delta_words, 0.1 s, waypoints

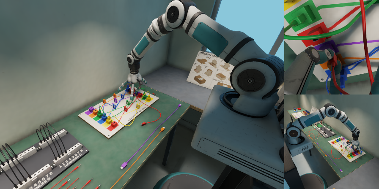R -16 550 918, 7 99 9, -89 2 45, 79, tips 0 -7 146, 111 -36 129, 69 94 130, -3 19 147, -110 -36 130. Base. Camera 1367, 4 54 84, 100 -7 0

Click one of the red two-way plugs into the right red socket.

R right 1 up 6 away 1 tipaway 0 close 15t500512492i501500500m499500500r504481491l499500499 B500500500
